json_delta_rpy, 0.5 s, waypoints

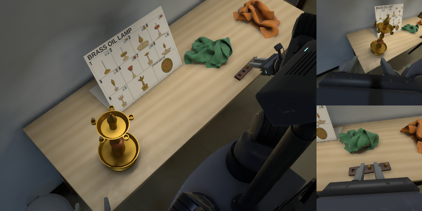R 340 -578 67, 83 -3 -56, -4 -100 0, 26. L 268 373 289, 69 -44 -58, -53 -85 0, 69. Base. Camera -48 428 1199, 39 -39 -84, -70 -71 0

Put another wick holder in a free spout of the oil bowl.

{"right": {"position": {"x": 19.5, "y": 1.5, "z": -34.3}}, "base": {"forward": 0.0, "left": 0.1, "turn_left": 0.0}}
